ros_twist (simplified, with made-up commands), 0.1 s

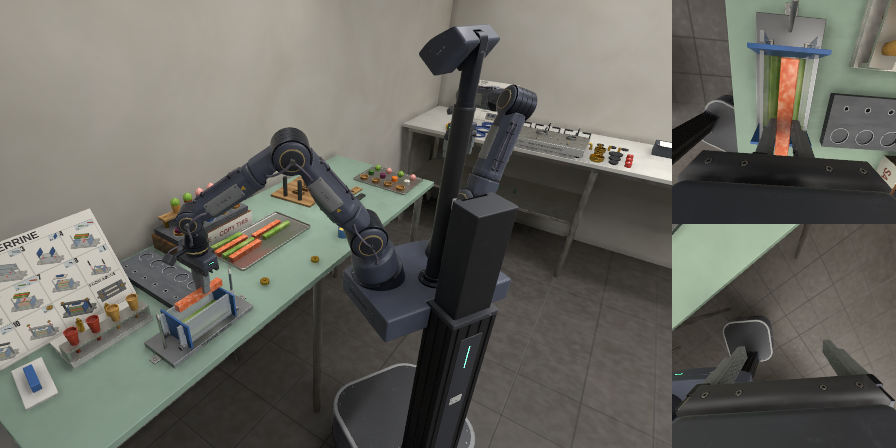R 386 -405 315, 0 0 -100, 0 -100 0, 110. L 184 650 135, 0 0 -100, 88 47 0, 20. Base. Camera -797 742 888, 77 -40 -50, -44 -90 3

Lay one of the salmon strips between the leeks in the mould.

right_twist: {linear: {x: 0.000, y: 0.000, z: 0.000}, angular: {x: 0.00, y: 0.00, z: 0.00}}
right_gripper: {position: 0.110}
left_twist: {linear: {x: -0.020, y: 0.030, z: -0.018}, angular: {x: -0.29, y: -0.13, z: 0.00}}
left_gripper: {position: 0.000}
cmd_vel: {linear: {x: 0.000, y: 0.000}, angular: {z: 0.00}}
